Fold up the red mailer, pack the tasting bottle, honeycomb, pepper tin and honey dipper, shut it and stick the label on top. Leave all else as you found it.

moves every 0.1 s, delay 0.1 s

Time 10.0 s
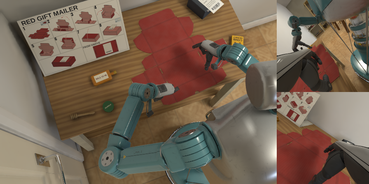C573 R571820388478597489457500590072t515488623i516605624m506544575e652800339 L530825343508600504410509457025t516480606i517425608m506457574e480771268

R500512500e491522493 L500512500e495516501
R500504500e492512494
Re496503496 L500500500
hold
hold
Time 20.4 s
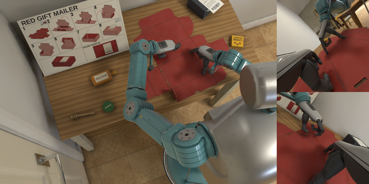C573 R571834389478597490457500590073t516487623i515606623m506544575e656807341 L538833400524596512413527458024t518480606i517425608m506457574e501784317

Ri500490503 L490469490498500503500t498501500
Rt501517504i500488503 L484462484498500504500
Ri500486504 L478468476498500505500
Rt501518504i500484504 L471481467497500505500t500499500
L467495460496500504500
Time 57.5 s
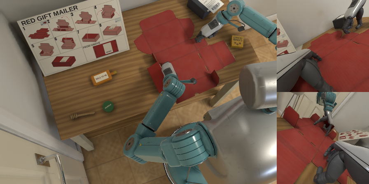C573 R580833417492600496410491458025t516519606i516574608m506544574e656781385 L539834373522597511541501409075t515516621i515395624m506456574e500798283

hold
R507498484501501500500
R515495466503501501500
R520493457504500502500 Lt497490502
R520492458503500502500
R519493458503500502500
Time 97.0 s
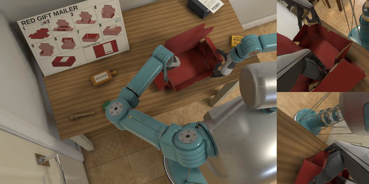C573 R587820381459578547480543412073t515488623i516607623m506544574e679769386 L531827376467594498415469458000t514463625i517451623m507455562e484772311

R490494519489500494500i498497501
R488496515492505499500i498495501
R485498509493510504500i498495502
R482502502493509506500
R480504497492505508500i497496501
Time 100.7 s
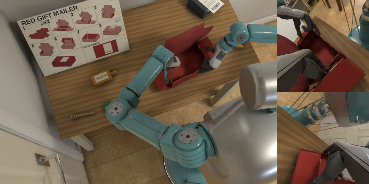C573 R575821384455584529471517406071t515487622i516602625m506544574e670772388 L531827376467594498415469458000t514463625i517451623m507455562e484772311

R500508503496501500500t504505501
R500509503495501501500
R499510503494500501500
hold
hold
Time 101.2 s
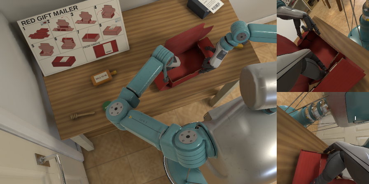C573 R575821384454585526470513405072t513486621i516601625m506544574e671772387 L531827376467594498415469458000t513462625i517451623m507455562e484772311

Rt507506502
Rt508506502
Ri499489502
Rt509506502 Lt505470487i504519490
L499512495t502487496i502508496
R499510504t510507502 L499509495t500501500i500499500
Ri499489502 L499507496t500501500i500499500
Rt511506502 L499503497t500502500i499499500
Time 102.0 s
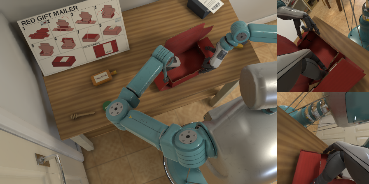C573 R575821384453584526471513405072t513485621i516601625m506544574e671773387 L531827375467594497415469458000t513463625i517449623m507455562e484772311

L499492499t501502500i500499500
R499510503t511506501 L500481499t501504500i499496500m500500501
Rt511507502i499489502 L499473499501500499500t502510499i499486501m500500502
Rt511507502 L497470497501500497500i498485501m500501507
Rt513506501 L491473494502500492500i499488501m500501505
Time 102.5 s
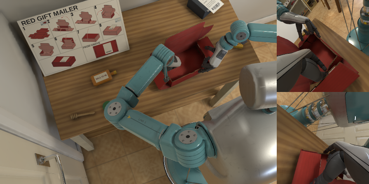C573 R575821385453584526471514405072t514485621i515601625m506544574e671773388 L531821374467594497415469458004t514469625i516444624m507455563e483770311

Rt512507502 L486479492504500487500m500501507
Rt510507502 L481485491505500484500i500498501m500499504
L480488490506500483500
Rt509507502i500490502 L480491490506500482500m500500502
Rt508507501 L481494491506500482500t501500500
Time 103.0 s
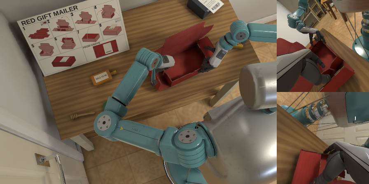C573 R574821385453584526471513405073t514485621i515600625m506544574e671773388 L525810369489599504410492457016t515475624i515432625m507456571e474766297

L483499492507500482500m500500502
L485504493507500482500m500500502
Ri501489502 L487507494506500482500
Rt507507502 L487508494506501482500
L487508494507501482500e503507483
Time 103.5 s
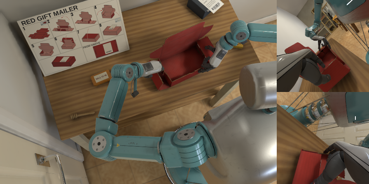C573 R575821385453584526471514405072t513485621i515600625m506544574e671773388 L518809365521596517413526458016t516475624i515432626m507456574e471767281

Rt507508502 L487507493507500483500
L487507494506500483500
L488508494506500482500
L489508495506500483500
Rt508509502 L492509495506500485500
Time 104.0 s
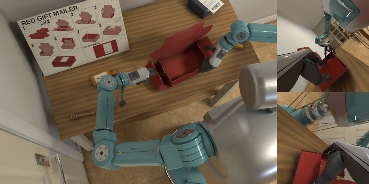C573 R575821385453584527470513405071t512485621i516600625m506544574e671773387 L512812361549583527426556463016t516475624i515432626m507456574e474773274

L497509499505500489500
L503510502502500493500
L506508505501501497500
Rt507509503 L508508505500501499500
Ri499490502 L505505504
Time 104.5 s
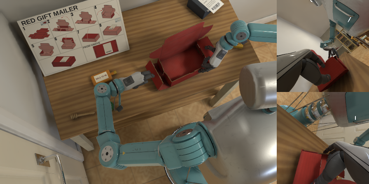C573 R575821385453584527470514405071t512486621i516600625m506544574e671773388 L512815361563570533437571468016t516475624i515432626m507456574e479779275

hold
Rt508510503
hold
hold
hold
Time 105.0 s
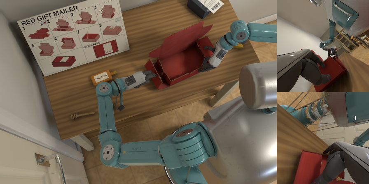C573 R575821385453584526471513405070t511486621i515598626m506544574e671773388 L514817362563570533437571468016t516475624i515432626m507456574e480780276

Rt510508502i501492501
Rt510508502
hold
Rt510507502
Rt510506501 L500501502
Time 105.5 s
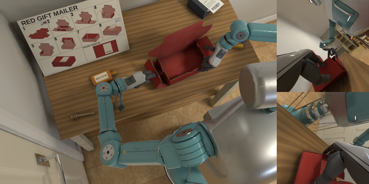C573 R574821385453584526471513405069t510487621i516597626m506544574e671773388 L514817362563570533437571468016t516475624i515432626m507456574e480780276

hold
Rt511505501
L499501501
Rt510506502 L496503504500501500500
L493505508500502500500
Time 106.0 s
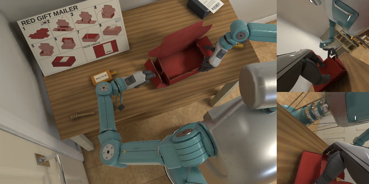C573 R574821385453584526471513405069t510486621i516596626m506544574e671773388 L513817362563570533437571469016t516475624i515432626m507456574e480780276

L496505511500502500500
L502504512500502500500
L510501512
L517496511
Rt511506501 L520493510e500499503
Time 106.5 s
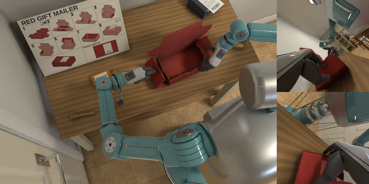C573 R574821385453584526471513405069t510486621i516596626m506544574e671773388 L515818367564570531436571471016t516475624i515432626m507456574e482782283

L521493510499500501500
L521496511499500502500
L523502512498500503500t499501501
L522507512497500506500
Rt510507502 L519511511496500509500t497510503
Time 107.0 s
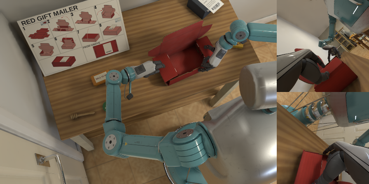C573 R574821385453584526471513405069t510486620i516596626m506544574e671772387 L525814372562573529434568469005t517464622i515432626m507456574e482782285

L514516508495500510500t497516504
Rt511508503 L510520505495500509500t496522505
L507524503496500507500t494527506
L507527502497500505500t493532507
L507527501t492538507
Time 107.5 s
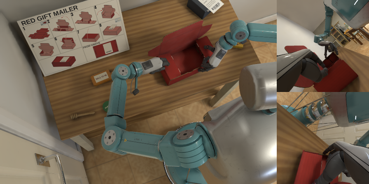C573 R574821385453584526471513405070t510485621i516595626m506544574e670773387 L528816375551582525425557465000t519454618i515432626m507456574e481780289

Rt511509503 Lt491544507
Ri499494501 Lt491549507
Lt492554506
Lt493557505
Rt512507502 L501521499t493558505
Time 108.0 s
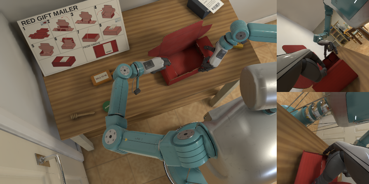C573 R574821385453584526471513405069t510486621i515596626m506544574e671773387 L530817375551583524425556465000t517454618i515432626m507456574e481780290

Ri500494501 L499517499
Rt512505501 L496513498499500501500t495556504
L493507497
Rt512505501 L491501497500500501500t496551501
Rt510506501i501494501 L487496496500500501500t497548499e493493495
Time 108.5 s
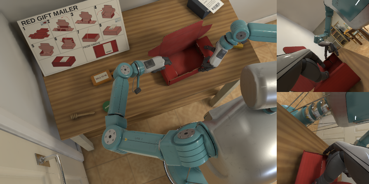C573 R575821385453584526471513405069t509486621i515596626m506544574e671773387 L530814375551582524425557466008t516467624i515432626m507456574e481780289

Rt509506501 L487496496500500500500e493493495
L487497496t496527496
Rt509506502 L486490496t499496500
Rt510506502 L483490493t502472502
Rt510506502 L483492492t503468502
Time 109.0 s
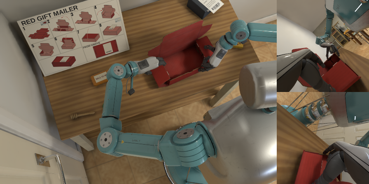C573 R574821385453584526471513405069t510486621i516596626m506544574e671773388 L523810373551583525425556466047t513505624i515432626m507456574e477776286

Rt510507502 L482494492t502475500
L483497493t501487499
Rt510507502 L484499494
L488500496
Ri499494501 L494501498
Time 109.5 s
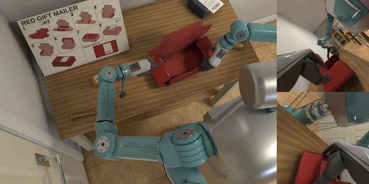C573 R574821385453584526471513405069t510486621i516596626m506544574e671773388 L514807368551582525425557466016t515475624i515432626m507456574e475773282

Rt510507502
hold
hold
hold
hold
Rt511507502
hold
Rt511506502
hold
hold
Ri500494501
Rt511505501
hold
hold
hold
hold
hold
Rt510506502
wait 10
Rt511506501
hold
hold
Rt511506502
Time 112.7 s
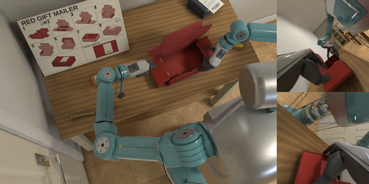C573 R574821385453584526471513405069t510486621i516596626m506544574e671773388 L514807368551583525425556466016t515475624i515432626m507456574e475773282

hold
Rt511507502
hold
Rt511507502
hold
Rt511507502
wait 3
Rt511507502
hold
hold
L497509500503500494500
L494517499505500488500
L492523498506500484500
Rt511506502 L492523498507500484500
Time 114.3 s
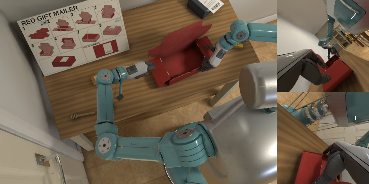C573 R574821385453584526471513405069t510486621i516596626m506544574e671773388 L513810368557577527430564468016t515475624i515432626m507456574e477776282

L495525499507500485500
L500525501506500488500
L507524504503500493500e514511518
L512520506
L515511507
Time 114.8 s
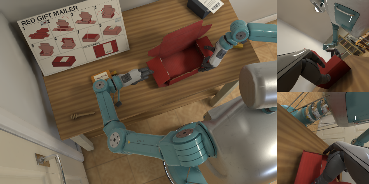C573 R574821385453584526471513405068t510487622i516596626m506544574e671773388 L513822368573558535447581476016t515475624i515432626m507456574e486786289

L516501508
L515493508498500503500
L514489507497500505500
L514487507496500508500
L516486508496500510500
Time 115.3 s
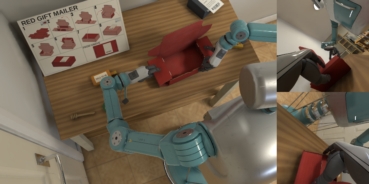C573 R574821385453584526471513405068t510487622i516596626m506544574e671773388 L520822371571562534444579474016t515475624i515432626m507456574e487787289

L518488510495500512500
Ri500495501 L518492509494500512500
L515498508494500512500t500498500
L511505506495500512500e492490507
L506512504496500509500
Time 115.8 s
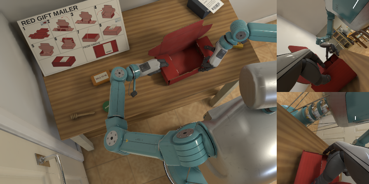C573 R574821385453584526471513405068t510487622i516596626m506544574e671773388 L528818375557578527429563468018t515476625i515432626m507456574e482782289

Ri499495501 L503516502497500505500t500497500
L501513501
hold
hold
Rt510505501i499496500 Lt500499499
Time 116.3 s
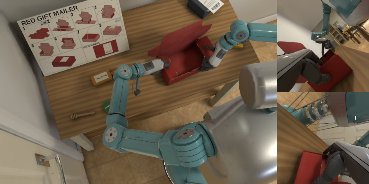C573 R574821385453584526471513405068t510487622i515596626m506544574e671773388 L530823375550584523424555465015t515474625i515432626m507456574e482781291

hold
Rt510506501i500497500
Rt509506502
Ri500496501 Li499500499
hold
Ri500495501 Lt501500500
Rt510507502 Li500502500
L500503502499500502500t501495499i501506499m500501499
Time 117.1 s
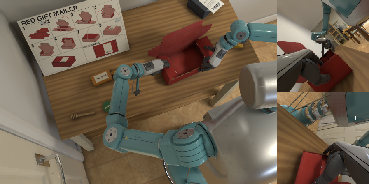C573 R575821385453584526471513405069t510487621i515596626m506544574e671773388 L530823375550584523424555465016t515474624i515431625m507456574e482781291

Rt510506501 L501505502498500504500m500501497
L502508502497500507500
L503510503496500510500m500500497
L503511503496500510500t500497500m500500497
L503514502496500508500
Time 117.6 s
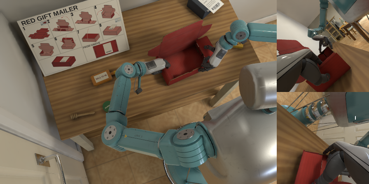C573 R574821385453584526471513405069t510486621i516596626m506544574e671773388 L530825376540590520418544463010t516472623i516436624m507456570e481779292

L503516502496500505500m500500499
Rt510507502 L502517501497500504500t499502501i499495502m499501503
L501517501t499502501m499500506
Ri500494501 Lm499501508
Li500498500m500501509
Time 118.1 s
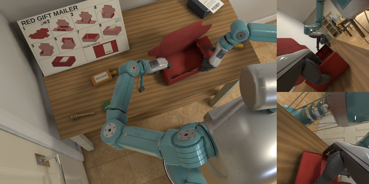C573 R575821385453584526471513405069t509486621i515596626m506544574e671773388 L530826376533593518415537462017t515476625i515432626m506455565e480777294

Lm500501510
Lm500501511
L501517500m499500512
L500519500497500499500m499499513
L500521500t500498500m499498514
Rt511507502 L501521500497501499500m500498515
Lt500499500m500499515
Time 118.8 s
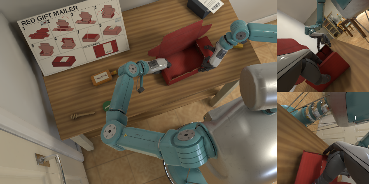C573 R575821385453584526471513405069t509486621i516596626m506544574e671773388 L530826376534592519416539462017t515475625i515431626m506456567e480778293

Lm500499515
Lm499498516
Lt500498500i500502500m499498516
L503514502494501505500t500494500i500505500m500499508
Rt511507502 L505504502491501510500i500506500m500499505
L505501502491500511500t500494500i500506500
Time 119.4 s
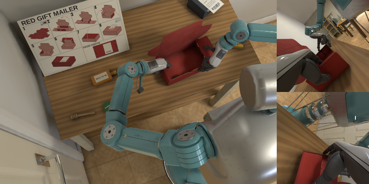C573 R574821385453584526471513405069t510486621i516596626m506544574e671773388 L529825376533593519415538462013t515473625i515432626m506458571e480777293

L504500502494500508500t500500499i500506500e496489511
L501501500496501505500t500499499i501506500
L499502500497501503500m500499503
L498502499498500503500t501487497i502509497m500499501
L498502499498500503500t502477493i503519492m500499499
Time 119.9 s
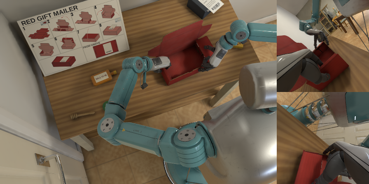C573 R575821385453584526471513405068t510487621i516596626m506544574e671773388 L530824376521597510411523460008t515471625i516440626m506457572e477772297

Rt512506502 L498501499499500501500t503468487i505528485m500500497
L499500500500500498500i504523488m500500497
L499503500501500496500t503472488m500500497
L499509500m500500497
L499513500501500497500t504473488m500500497
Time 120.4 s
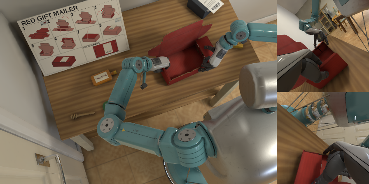C573 R574821385453584526471513405068t510487622i516596626m506544574e671773388 L529825375521597510412523459000t515464623i517446624m506456569e477772297

L500518500501500498500m500500497
Rt511505501 L500519500
Ri499494501 Li504523488m500500497
hold
Rt510506502
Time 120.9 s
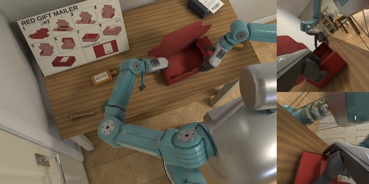C573 R574821385453584526471513405069t510486621i516596626m506544574e671773388 L528826375523596512412526459000t516462622i517445624m506455565e478774295

Rt510507502
Lt502479491i504521490m500500498
Ri500495501 Lt502484494i503516493
L501518500t501488496i502512495
Ri500495501 Lt501491498i502509497
L501517500t500493499i500507498
Ri500496501 L502512500498501501500t500494499i500506498m500501500
L501507500497500503500t500494499i500505499
